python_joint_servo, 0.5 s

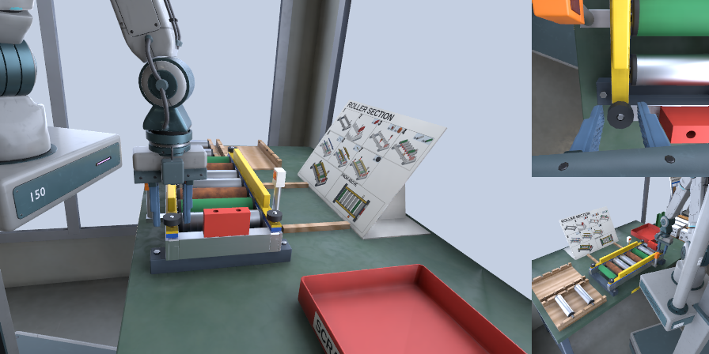R joints 24 27 16 135 -21 19 74, 407 -57 95, 1 1 -100, 89 45 1, 39. Torso joints 571. Base. Camera 601 -544 367, -7 94 -34, 99 11 9
arm.servo_j([0.419, 0.477, 0.282, 2.359, -0.375, 0.335, 1.288])
arm.gripper.move(0.039)
torso.move(0.571)
base.move(0.000, 0.000, 0.000)

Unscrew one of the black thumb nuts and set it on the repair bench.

arm.servo_j([0.140, 0.460, -0.030, 2.359, 0.048, 0.316, 2.072])
